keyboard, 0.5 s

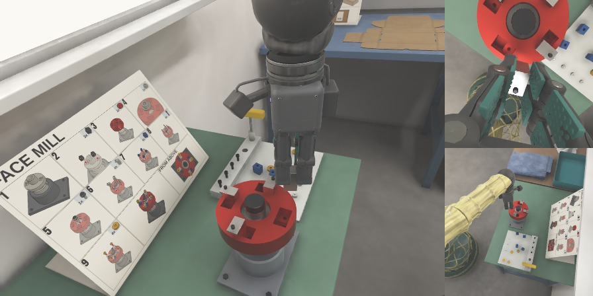R 64 293 316, 0 100 1, 10 -1 99, 18. Base. Camera 522, -8 61 79, 99 14 0

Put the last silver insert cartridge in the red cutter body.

> a17 f30 s32 e19 x18
